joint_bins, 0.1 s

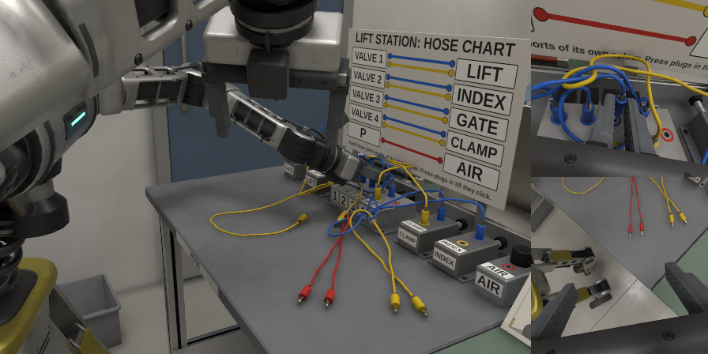R joints 134 68 -100 111 133 -85 -24, 358 -206 318, 10 51 -85, 96 -28 -5, 100. L joints 86 47 -107 92 11 -52 -82, 656 276 88, 91 16 -39, 17 -99 0, 12. Torso joints 386. Base. Camera 287 -673 431, 12 94 -33, 99 -12 0

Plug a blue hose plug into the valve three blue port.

128 128 128 128 128 128 128 232 127 128 128 127 127 128 129 0 128 128 128 128
